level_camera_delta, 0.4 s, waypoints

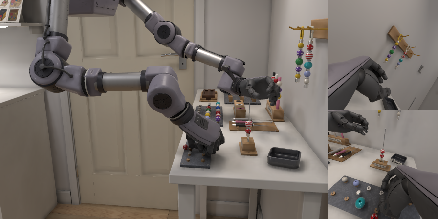R 105 326 799, 3 90 43, 98 7 -21, 5, tips 15 32 109, 22 60 110, 5 43 74, -11 40 65, -27 38 59. L 296 196 917, -17 19 -97, -93 29 22, 21, tips 15 -29 125, 22 -65 126, 5 -65 125, -12 -65 122, -32 -65 109. Base. Camera 338, -1 25 97, 100 2 0

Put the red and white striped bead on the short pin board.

R502481500500502500504t500497499i500504499m500500500r500500500l500500499 L500500500500500500499t500499500i500500500m500500500r500500500l500500500 B500500500
